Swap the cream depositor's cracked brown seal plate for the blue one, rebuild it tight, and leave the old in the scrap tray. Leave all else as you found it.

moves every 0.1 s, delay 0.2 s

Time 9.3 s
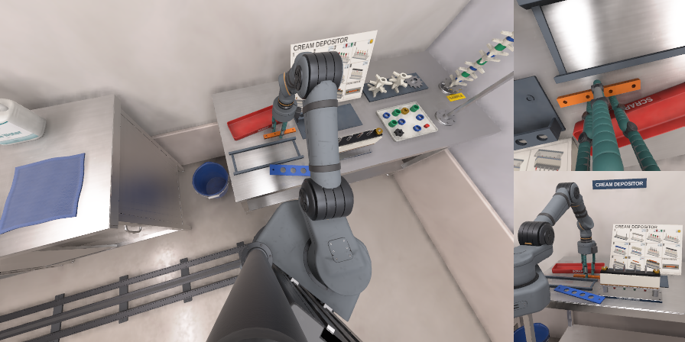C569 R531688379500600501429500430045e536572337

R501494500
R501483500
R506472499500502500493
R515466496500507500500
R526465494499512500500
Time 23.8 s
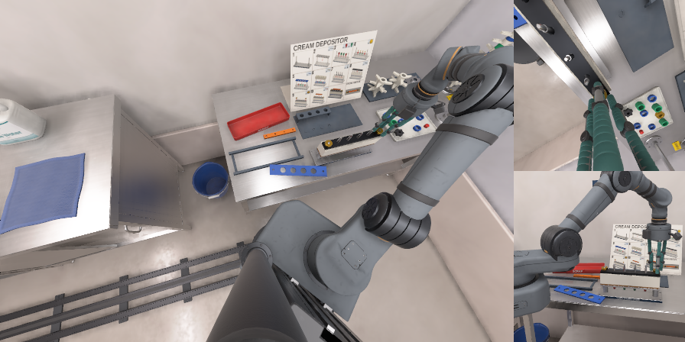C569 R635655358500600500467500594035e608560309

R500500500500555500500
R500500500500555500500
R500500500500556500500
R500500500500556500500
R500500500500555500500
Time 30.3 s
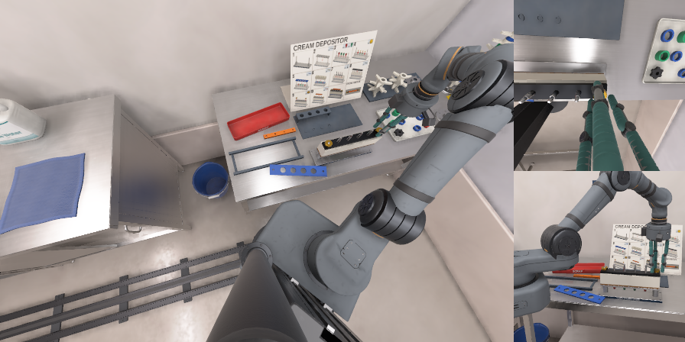C569 R635655358500600501560499580036e607559310

R500500500500555500500
R500500500500555500500
R500500500500555500500
R500500500500555500500
R500500500500556500500
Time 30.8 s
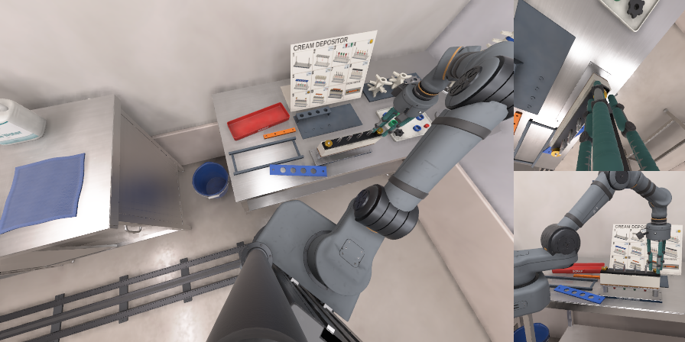C569 R635655358500600501600500490036e605558311

R500500500500555500500
R500500500500555500500
R500500500500555500500
R500500500500555500500
R500500500500556500500
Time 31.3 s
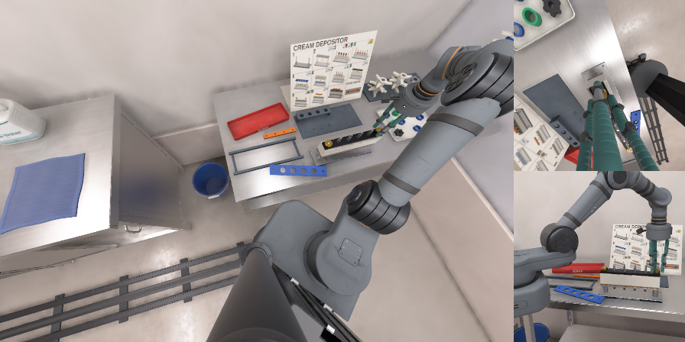C569 R635655358500600501543500410036e604558313

R500500500500556500500
R500500500500555500500
R500500500500555500500
R500500500500556500500
R500500500500556500500
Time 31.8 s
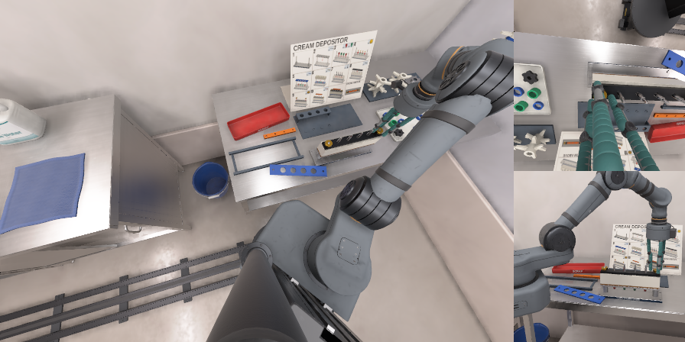C569 R635655358500600501445501417036e602558314

R500500500500552500500
R500500500500535500500
R500500500500515500480
R500500500500496500500
R500500500500482500500
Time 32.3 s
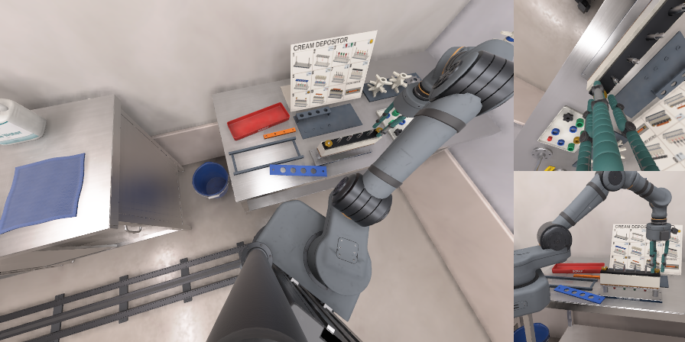C569 R635655358500600501400500493036e600559315

R500500500500466500500
R500500500500453499500
R500500500500447499500
R500500500500445500500
R500500500500446500500
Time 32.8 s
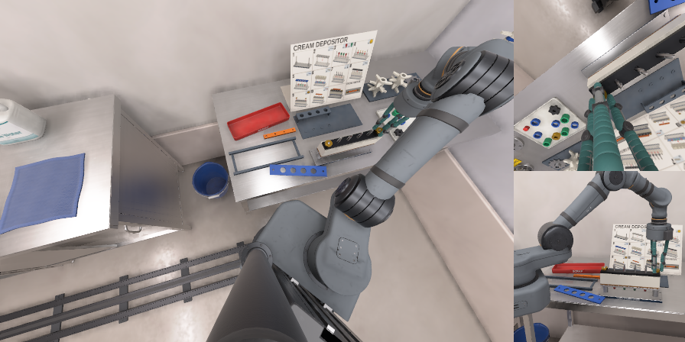C569 R635655358500600501412501452028e600559314

R500500500500446500500
R500500500500447500500
R500500500500446500500
R500500500500446500500
R500500500500446499500
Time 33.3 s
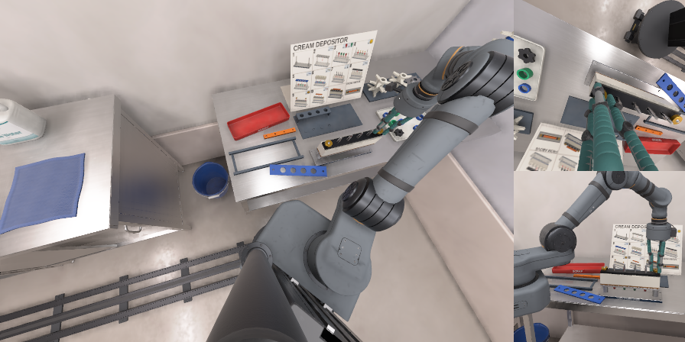C569 R635655358500600501493501400028e603558313

R500500500500446499500
R500500500500447500500
R500500500500446500500
R500500500500446500500
R500500500500446500500
